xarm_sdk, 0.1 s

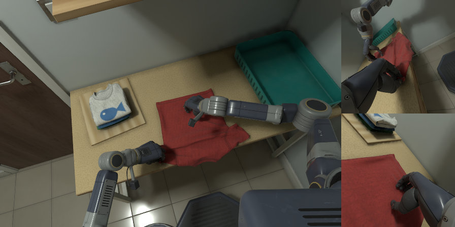R 549 -14 821, 0 0 -100, 91 42 0, 41, tips 15 20 124, 20 76 125, 4 76 125, -13 75 122, -28 77 109. L 388 189 824, 3 -13 -99, -23 96 -14, 0, tips 15 -45 122, 21 -58 126, 4 -55 124, -13 -52 122, -28 -53 109. Base. Camera 131 126 1687, 46 -4 -88, -26 -96 -9
right.set_servo_cartesian([549.3, -14.2, 821.3, 180.0, -0.1, 114.6])
right.set_gripper_position(361)
right.move_thumb(15.4, 19.9, 123.8)
right.move_index(20.4, 75.9, 125.3)
right.move_middle(3.9, 75.6, 125.1)
right.move_ring(-12.6, 75.2, 121.8)
right.move_little(-27.8, 77.3, 109.3)
left.set_servo_cartesian([388.3, 189.3, 824.3, -172.1, -0.2, -166.5])
left.set_gripper_position(0)
left.move_thumb(15.5, -44.6, 121.9)
left.move_index(21.2, -58.2, 125.5)
left.move_middle(4.2, -54.7, 124.1)
left.move_ring(-12.5, -52.2, 121.8)
left.move_little(-27.6, -53.5, 109.3)
base.move(0.0, 0.0, 0.0)

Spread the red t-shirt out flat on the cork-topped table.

right.set_servo_cartesian([549.0, -13.7, 840.6, 179.9, -0.2, 114.6])
right.set_gripper_position(362)
right.move_thumb(14.7, 19.4, 124.4)
right.move_index(21.4, 74.9, 125.3)
right.move_middle(3.9, 75.9, 125.2)
right.move_ring(-12.6, 74.9, 121.8)
right.move_little(-27.7, 76.7, 109.3)
left.set_servo_cartesian([388.1, 189.4, 824.4, -172.1, -0.2, -166.5])
left.move_thumb(18.0, -61.1, 114.3)
left.move_index(20.1, -44.1, 120.2)
left.move_middle(4.9, -50.3, 121.8)
left.move_ring(-12.5, -52.1, 121.5)
left.move_little(-27.6, -54.3, 109.3)
base.move(-0.1, 0.0, 0.0)
